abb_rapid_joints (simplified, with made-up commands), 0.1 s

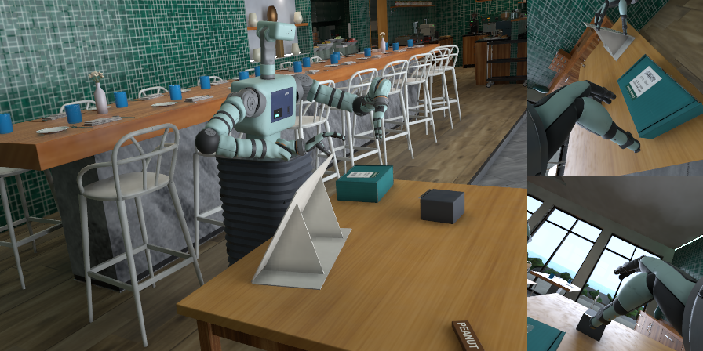R joints 11 76 -34 133 -42 -48 144, 466 -242 222, 77 41 -49, 56 -7 82, 80, tips 12 -7 104, 18 86 105, 4 85 105. L joints 64 35 -35 95 102 -94 10, 520 44 213, 6 1 -100, -27 96 0, 80, tips 12 7 104, 18 -86 105, 3 -86 105. Torso joints 250. Base. Camera 1269 -1925 642, -54 80 -26, 84 54 -10
T_ROB_R: MoveAbsJ [10.7,76.2,-34.1,132.8,-42.2,-47.7,144.3], v10, fine, tool0;
T_ROB_R: g_MoveTo 80.2;
T_ROB_R: Set_thumb [12.4,-7.4,104.2];
T_ROB_R: Set_index [18.2,85.6,105.4];
T_ROB_R: Set_middle [3.6,85.1,105.0];
T_ROB_L: MoveAbsJ [63.5,35.3,-35.5,94.7,102.3,-94.2,9.7], v10, fine, tool0;
T_ROB_L: g_MoveTo 79.7;
T_ROB_L: Set_thumb [12.3,6.5,104.4];
T_ROB_L: Set_index [17.7,-85.8,105.3];
T_ROB_L: Set_middle [3.3,-85.8,105.4];
Set_torso [249.8];
Set_base [0.0,0.0,0.0];

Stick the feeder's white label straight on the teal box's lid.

Stop;
